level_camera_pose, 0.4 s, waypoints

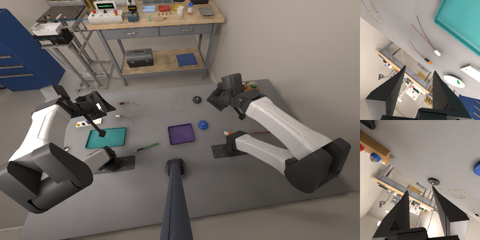R 224 515 425, -14 70 70, -58 51 -63, 57. L -363 511 350, 22 66 72, -87 47 -16, 66. Camera 629, 0 86 51, 100 0 0
R556629356486570570442551437057 L409628337522566572413547484066

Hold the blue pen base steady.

R540631370483585550460541418033 L432629334533574558405523523054
